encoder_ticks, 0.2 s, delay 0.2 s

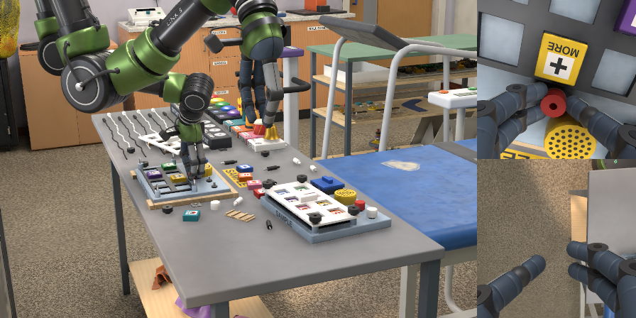R joints 41 10 121 -28 -100 -146, 378 -547 1151, 0 0 -100, -4 100 0, 20, tips 0 -19 145, 12 18 147, -12 18 147. L joints -23 2 77 -31 -100 -56, 421 129 840, 1 -4 -100, -18 98 -4, 16, tips 0 16 145, 12 -17 147, -12 -16 147. Torso joints 799. Base. Camera 48 -1457 1387, 29 91 -30, 95 -31 -3
2516,2166,3421,1727,913,389,20,0,-19,145,12,18,147,-12,18,147,1782,2074,2921,1694,905,1408,16,0,16,145,12,-17,147,-12,-16,147,799,0,0,2048

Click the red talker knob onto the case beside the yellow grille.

2516,2166,3421,1727,914,389,20,0,-19,145,12,18,146,-12,18,147,1782,2072,2932,1692,898,1403,1,0,12,143,12,-12,146,-12,-11,146,799,0,0,2048
